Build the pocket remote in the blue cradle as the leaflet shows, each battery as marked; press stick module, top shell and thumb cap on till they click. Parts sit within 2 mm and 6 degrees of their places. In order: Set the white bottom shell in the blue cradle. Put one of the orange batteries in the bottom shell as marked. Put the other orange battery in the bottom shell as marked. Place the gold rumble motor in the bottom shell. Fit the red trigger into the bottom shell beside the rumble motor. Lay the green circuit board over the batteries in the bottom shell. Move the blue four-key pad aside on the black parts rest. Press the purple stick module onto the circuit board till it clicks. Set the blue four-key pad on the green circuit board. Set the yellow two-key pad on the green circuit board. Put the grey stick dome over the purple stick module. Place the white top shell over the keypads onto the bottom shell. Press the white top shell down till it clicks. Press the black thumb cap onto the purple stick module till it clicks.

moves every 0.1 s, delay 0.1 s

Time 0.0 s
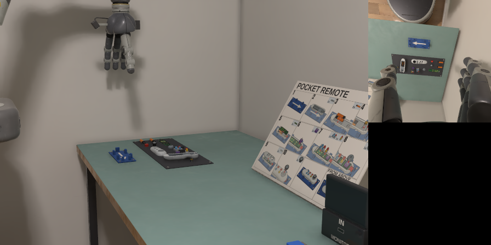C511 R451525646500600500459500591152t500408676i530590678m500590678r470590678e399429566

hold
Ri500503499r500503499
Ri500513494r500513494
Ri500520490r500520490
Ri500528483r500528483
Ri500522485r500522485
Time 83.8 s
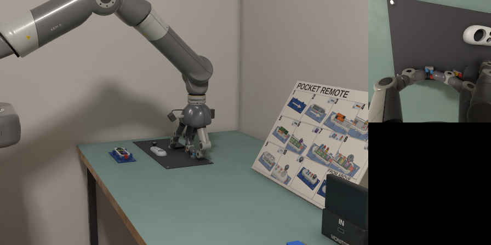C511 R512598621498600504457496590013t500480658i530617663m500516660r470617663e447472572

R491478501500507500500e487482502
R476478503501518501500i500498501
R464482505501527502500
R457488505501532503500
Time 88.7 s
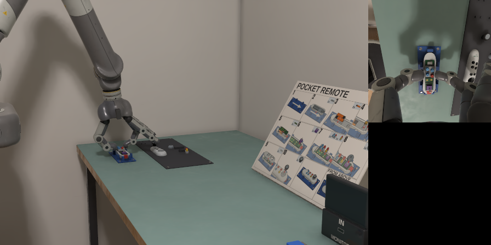C511 R449593628509599514593487534021t500476658i530625657m500521661r470620661e404441583

R503492500500498500500r500503497
R507483501500496500500i500501499r500503497
R522483503499486500500
R540491506497473500500r500503497
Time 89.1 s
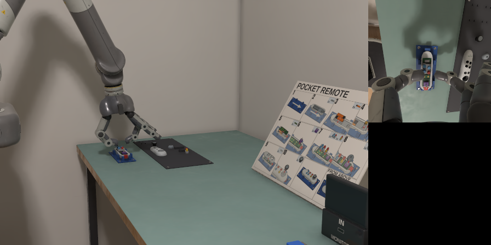C511 R453588629508599515589486544022t500476658i530623659m500521661r470618663e404440580

R553499507497466500500r500503497e537518499
R557501508497463499500
R556501508497462498500
R556502508498463498500r500506495
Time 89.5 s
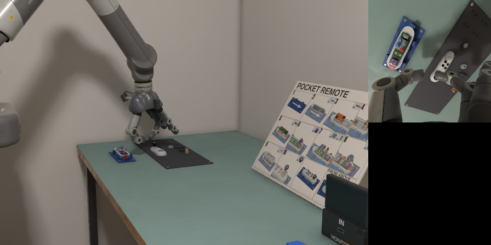C511 R477587632501599512552489585022t500476658i530623659m500521661r470615665e421450580

R554503507498465498500r500506495
R549504507499468497500
R540505506499473497500r500505496
R533507505500478498500r500505496
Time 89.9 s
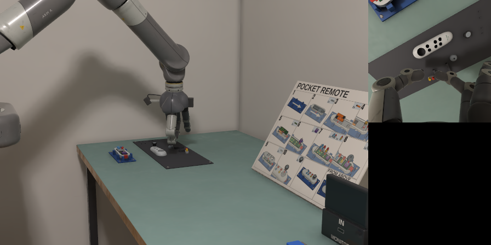C511 R499589635499600509505491599022t500476658i530623659m500521661r470619662e436463580

R522510503500486498500r500505496
R511512501500493498500r500504496
R504508501500497499500
Rr500503497
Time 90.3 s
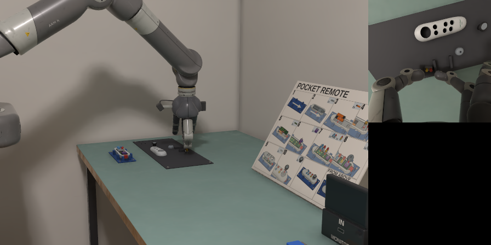C511 R505594636499600508490492599022t500476658i530623659m500521661r470621660e441470580

Rr500505496
hold
Rr500503497
hold
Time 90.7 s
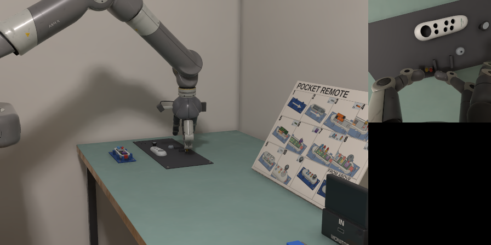C511 R505594636499600508490492599022t500476658i530623659m500521661r470625657e441470580

hold
R500502500
R500504500
R500506500
R500505500
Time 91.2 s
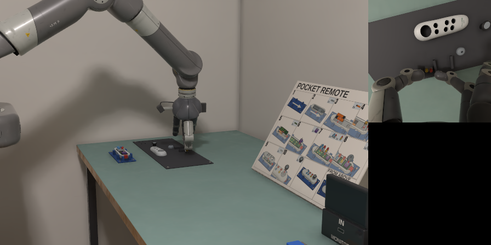C511 R505595636499600508490492599022t500476658i530623659m500521661r470625656e442470580

R500504500
R499503500
hold
R500500500
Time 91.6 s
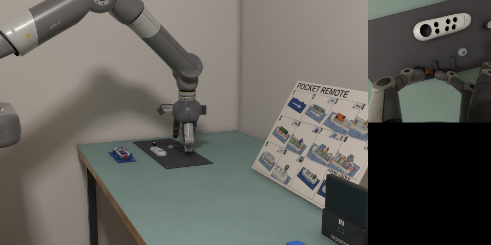C511 R505596636499600508490492599022t500476658i530623659m500521661r470625656e442471581

hold
hold
Rt500504500m500495499
Rt500505500
Rm500495500
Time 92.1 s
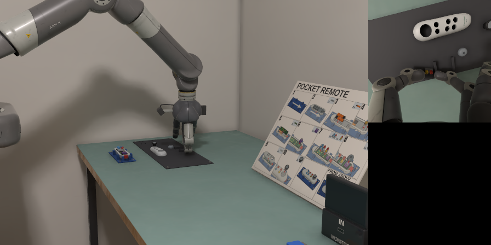C511 R505596636499600508490492599016t500479658i530623659m500518660r470625656e442471581

Rt500504500m500495500
Rt500503500m500495500
Rt500499500m500499500
Rt500500499i500499500m500497498r500496503
Ri500498502r500493506
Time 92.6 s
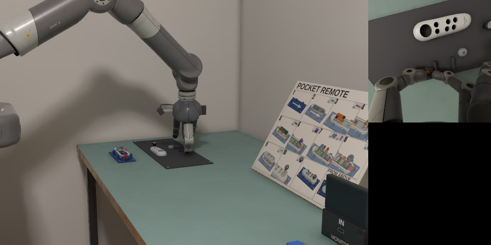C511 R505596636499600508490492599012t500480658i530622659m500515661r470624657e442471581

Rt500502499i500497502m500496498r500493506
Ri500499501m500497499r500494505
Rr500495504
Rr500496503
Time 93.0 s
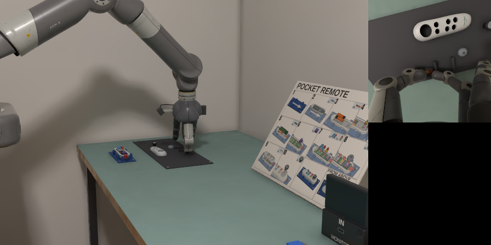C511 R505596636499600508490492599011t500480658i530617664m500515660r470616664e442471581

Ri500501499r500497502
R500498500t500503499m500496498r500497502
R498489500501501500500t500504498i500498502m500495497r500495504
R494479498501504500500i500495504m500494497r500493505
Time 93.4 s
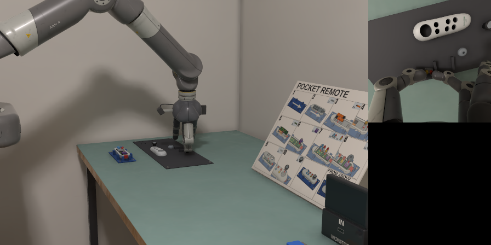C511 R505595636499600509491491599011t500481658i530618663m500515660r470612667e441470580

R478478493501515501500i500494504r500493504
R460484490501527503500r500496502
R449489487502534504500i500498501r500496502
R446493486503537504500i500502499r500495503
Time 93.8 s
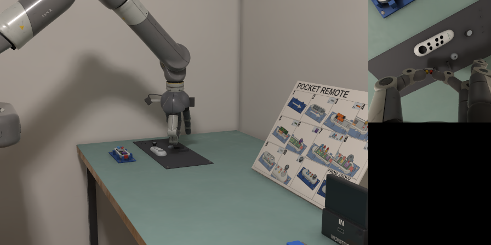C511 R487587632500599512534488593011t500481658i530607671m500515660r470605671e430455577

R445497485503537503500
R446499486503536503500
R449500487503534502500
R454502487503531502500
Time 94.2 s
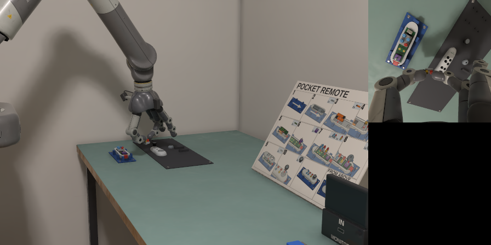C511 R466586626505599516574486566011t500481658i530610669m500515660r470601673e414442575

R462503490503525501500
R471504493502519501500
R481506495501512501500
R490507497500507501500
